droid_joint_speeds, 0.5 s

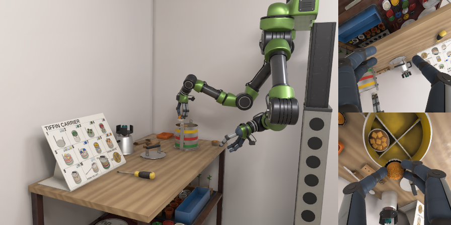R joints -17 26 89 -30 -87 -130, 648 -94 1029, 4 5 -100, -79 61 0, 26, tips 0 -22 145, 12 20 146, -12 22 147. L joints -76 -48 128 -68 -109 -36, 279 220 952, 69 5 -72, 35 85 40, 66, tips 0 42 146, 12 -41 147, -12 -40 147. Torso joints 719. Base. Camera -31 1650 1342, 40 -90 -15, -91 -40 2

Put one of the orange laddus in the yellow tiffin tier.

[0.00, -0.06, -0.14, 0.00, 0.19, 0.11, 0.92, 0.000, 0.000, 0.000, 0.000, 0.000, 0.000, 0.000, 0.000, 0.000, 0.00, 0.00, 0.00, 0.00, 0.00, 0.00, 0.48, 0.000, 0.000, 0.000, 0.000, 0.000, 0.000, 0.000, 0.000, 0.000, 0.000, 0.000, 0.000, 0.000]
